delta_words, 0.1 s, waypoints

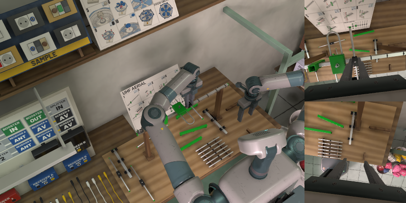R 428 1437 1063, -1 100 1, 84 0 54, 70. L 117 1361 1108, -1 100 2, 85 0 53, 19. Base. Camera 1666, -5 77 64, 100 6 0

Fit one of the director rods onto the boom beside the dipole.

R down 1 away 1 tipaway 0 L down 14 tipnear 1 close 19 B500500500
